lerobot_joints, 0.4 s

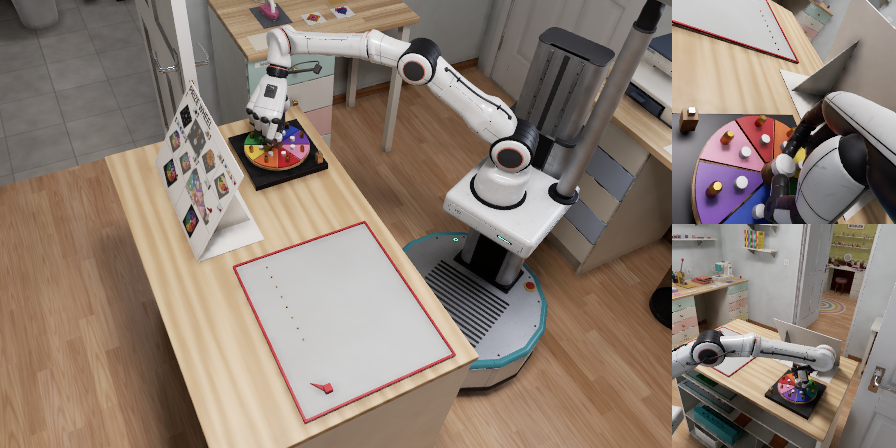R joints 72 54 50 8 101 -136, 403 -604 68, 3 1 -100, 90 43 3, 12, tips 25 42 154, 25 87 156, 9 64 89, -14 61 79, -31 59 72. Torso joints 464. Base. Camera 1360 394 1267, -52 -40 -75, -65 75 5
{"j1.pos": 71.8, "j2.pos": 53.6, "j3.pos": 49.8, "j4.pos": 7.7, "j5.pos": 100.8, "j6.pos": -135.6, "grip.pos": 9, "thumb_x.pos": 24.5, "thumb_y.pos": 42.2, "thumb_z.pos": 153.9, "index_x.pos": 24.9, "index_y.pos": 87.5, "index_z.pos": 156.3, "middle_x.pos": 9.1, "middle_y.pos": 64.1, "middle_z.pos": 89.2, "ring_x.pos": -14.4, "ring_y.pos": 61.0, "ring_z.pos": 79.4, "little_x.pos": -31.1, "little_y.pos": 59.1, "little_z.pos": 72.4, "t1.pos": 464.0, "forward.pos": 0.0, "left.pos": 0.0, "turn_left.pos": 0.0}

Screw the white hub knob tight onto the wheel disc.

{"j1.pos": 71.9, "j2.pos": 53.8, "j3.pos": 50.0, "j4.pos": 7.9, "j5.pos": 100.4, "j6.pos": -135.7, "grip.pos": 0, "thumb_x.pos": 25.3, "thumb_y.pos": 53.8, "thumb_z.pos": 149.6, "index_x.pos": 27.0, "index_y.pos": 76.0, "index_z.pos": 150.6, "middle_x.pos": 9.1, "middle_y.pos": 64.2, "middle_z.pos": 89.2, "ring_x.pos": -14.8, "ring_y.pos": 61.5, "ring_z.pos": 79.0, "little_x.pos": -30.4, "little_y.pos": 59.0, "little_z.pos": 72.4, "t1.pos": 464.0, "forward.pos": 0.0, "left.pos": 0.0, "turn_left.pos": 0.0}
